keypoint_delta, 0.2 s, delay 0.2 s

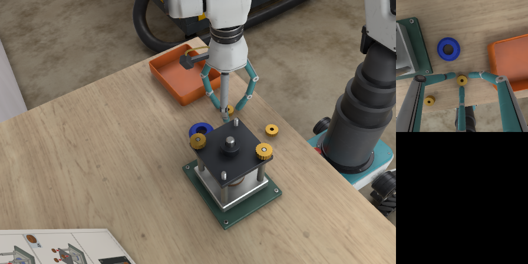R 23 580 512, 0 100 0, 16 0 99, 38, tips 0 -25 199, 22 13 199, -23 12 200. Camera 594, -6 79 61, 100 8 0

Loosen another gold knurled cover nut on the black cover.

R495445487475500505524500495t500500500i500500500m500500500
